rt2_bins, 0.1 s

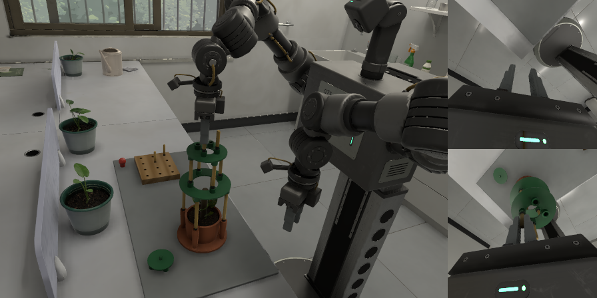R 540 -27 379, -1 0 -100, -42 -91 0, 9. L 390 200 247, 0 0 -100, -87 -50 0, 30. Base. Camera 814 666 773, -38 -78 -49, -92 39 8

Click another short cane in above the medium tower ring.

0 128 128 126 128 128 128 255 128 128 128 128 128 128 186 128 128 128
